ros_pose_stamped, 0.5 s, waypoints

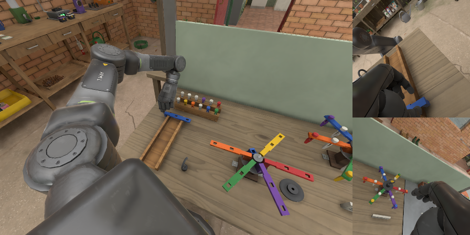R 415 -285 510, 0 0 -100, 100 0 0, 96, tips 15 -12 123, 21 106 124, 4 106 125, -13 107 122, -28 104 102. L 378 467 70, -1 -1 -100, 93 36 -1, 14, tips 15 -26 124, 15 -68 125, 7 -43 74, -10 -40 66, -21 -39 59. Base. Head 45 48. Camera 58 57 590, 46 47 -75, 71 -71 -2
right_pose: {position: {x: 0.4154, y: -0.2848, z: 0.5103}, orientation: {x: 0.708, y: 0.707, z: 0.000, w: 0.002}}
right_gripper: {position: 0.0960}
right_thumb: {thumb_x: 0.0149, thumb_y: -0.0120, thumb_z: 0.1231}
right_index: {index_x: 0.0211, index_y: 0.1056, index_z: 0.1242}
right_middle: {middle_x: 0.0039, middle_y: 0.1063, middle_z: 0.1253}
right_ring: {ring_x: -0.0125, ring_y: 0.1067, ring_z: 0.1216}
right_little: {little_x: -0.0282, little_y: 0.1044, little_z: 0.1022}
left_pose: {position: {x: 0.3779, y: 0.4671, z: 0.0695}, orientation: {x: -0.567, y: -0.823, z: 0.007, w: 0.001}}
left_gripper: {position: 0.0141}
left_thumb: {thumb_x: 0.0147, thumb_y: -0.0263, thumb_z: 0.1240}
left_index: {index_x: 0.0149, index_y: -0.0677, index_z: 0.1251}
left_middle: {middle_x: 0.0066, middle_y: -0.0431, middle_z: 0.0736}
left_ring: {ring_x: -0.0098, ring_y: -0.0398, ring_z: 0.0660}
left_little: {little_x: -0.0210, little_y: -0.0391, little_z: 0.0595}
base: {forward: 0.0000, left: 0.0000, turn_left: 0.000}
head: {pan: 0.786, tilt: 0.839}

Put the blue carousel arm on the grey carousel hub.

right_pose: {position: {x: 0.4156, y: -0.2850, z: 0.5102}, orientation: {x: 0.707, y: 0.707, z: 0.000, w: 0.001}}
left_pose: {position: {x: 0.3793, y: 0.4671, z: 0.0454}, orientation: {x: -0.568, y: -0.823, z: 0.001, w: 0.001}}
left_gripper: {position: 0.0144}
left_thumb: {thumb_x: 0.0146, thumb_y: -0.0264, thumb_z: 0.1240}
left_index: {index_x: 0.0151, index_y: -0.0676, index_z: 0.1251}
left_middle: {middle_x: 0.0066, middle_y: -0.0432, middle_z: 0.0738}
left_ring: {ring_x: -0.0098, ring_y: -0.0400, ring_z: 0.0655}
left_little: {little_x: -0.0216, little_y: -0.0391, little_z: 0.0596}
head: {pan: 0.784, tilt: 0.838}
